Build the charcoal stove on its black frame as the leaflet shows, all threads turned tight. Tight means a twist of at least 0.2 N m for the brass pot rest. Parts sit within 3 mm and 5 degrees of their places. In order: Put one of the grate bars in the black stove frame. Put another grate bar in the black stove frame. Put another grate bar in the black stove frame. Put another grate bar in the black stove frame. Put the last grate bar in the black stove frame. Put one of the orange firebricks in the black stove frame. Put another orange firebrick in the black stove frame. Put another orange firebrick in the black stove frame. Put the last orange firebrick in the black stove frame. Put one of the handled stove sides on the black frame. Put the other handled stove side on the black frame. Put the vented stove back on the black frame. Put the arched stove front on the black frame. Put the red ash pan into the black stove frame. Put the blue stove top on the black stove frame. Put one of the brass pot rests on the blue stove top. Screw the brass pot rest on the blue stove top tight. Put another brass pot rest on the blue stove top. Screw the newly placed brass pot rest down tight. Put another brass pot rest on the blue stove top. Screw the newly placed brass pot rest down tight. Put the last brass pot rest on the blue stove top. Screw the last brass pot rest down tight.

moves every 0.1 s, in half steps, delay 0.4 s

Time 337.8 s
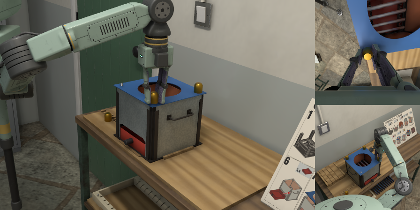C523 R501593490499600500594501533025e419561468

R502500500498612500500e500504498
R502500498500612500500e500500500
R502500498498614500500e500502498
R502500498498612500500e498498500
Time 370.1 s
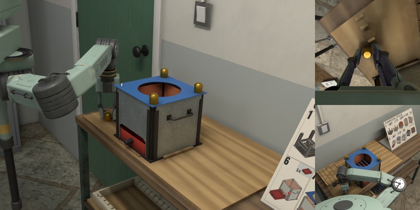C523 R460637555500600500599500511028e438587468

hold
hold
R500476500
R500448498
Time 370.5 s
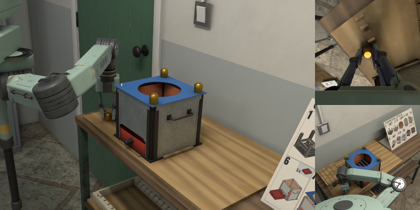C523 R460637555500600500599500511025e438587468

R502424496500496500500
R505414492502488500500
R509426483502478498500e476460498
R512440477502470496500e471466492
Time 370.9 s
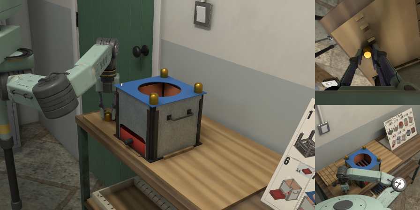C523 R460636555500600500599500511025e438586468

R514446475502466496500e473476490
R518446473502466498500e471474492
R516442473500464498500e478476495
R516434473500464496500e488486499
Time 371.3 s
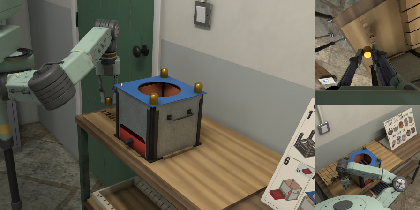C523 R461620553501600502598499520025e435579468

R514432475502464496500e482478499
R516434473502464496500e476472498
R514440471504464494500e474476496
R516450469503466492500e473486492
